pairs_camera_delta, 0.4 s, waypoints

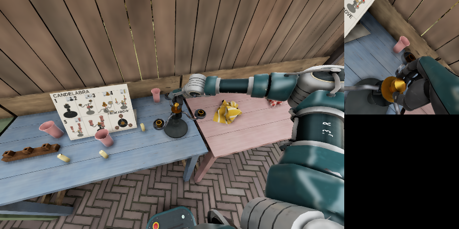R 29 -52 651, -2 65 76, -47 -68 56, 24, tips 16 28 124, 21 69 125, 4 66 124, -13 63 122, -28 65 110. Base. Camera 661, 0 -68 -74

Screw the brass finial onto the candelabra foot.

position x=+0 y=+1 z=+1 rotation rx=+0.0 ry=+3.0 rz=+3.4 grip=-15 thumb thumb_x=+1 thumb_y=+15 thumb_z=-4 index index_x=-1 index_y=-13 index_z=-3 middle middle_x=+0 middle_y=-2 middle_z=-1 ring ring_x=+0 ring_y=+0 ring_z=+0 little little_x=+0 little_y=+0 little_z=+0 | base forward=+0 left=+0 turn_left=+0.0
